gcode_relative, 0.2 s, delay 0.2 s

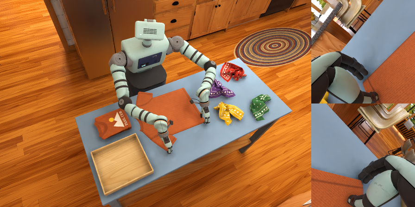R 739 -156 855, -1 0 -100, 100 -3 -1, 35, tips 13 16 104, 18 63 105, 4 64 105. L 661 167 857, 0 0 -100, -100 4 0, 36, tips 13 -15 104, 18 -63 105, 4 -63 105. Base. Camera 1153 -480 2098, -50 27 -82, 44 90 3

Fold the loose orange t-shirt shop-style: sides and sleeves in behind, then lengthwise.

T1 G91 G1 X0.0 Y0.1 Z-2.3 A0.0 B0.0 C0.0 S35.4
T2 G91 G1 X0.0 Y-0.2 Z-1.8
